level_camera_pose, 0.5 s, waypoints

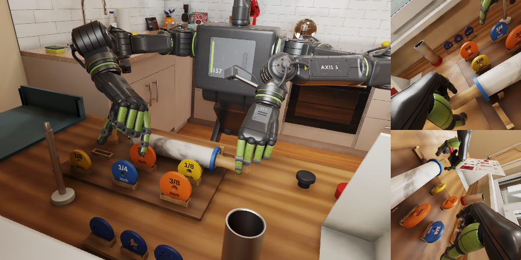R -137 267 467, -16 91 -39, 93 0 -37, 57, tips 15 -4 125, 15 94 126, 6 43 75, -10 40 66, -22 39 60. L 121 329 512, -9 99 4, 37 0 93, 30, tips 15 -16 124, 15 -77 125, 6 -44 75, -10 -40 66, -21 -39 60. Camera 378, 2 44 90, 100 -4 0
R466567367484591461593500463057t500500500i500500500m500500500r500500500l500500500 L530582378491599504537500593030t500500500i500500500m500500500r500500500l500500500

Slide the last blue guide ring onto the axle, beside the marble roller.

R466579367484591461593500463049t500507500i500493501r500500499 L530582378491600504537500593030t500501500i500499500m499500500r500501500l499500499
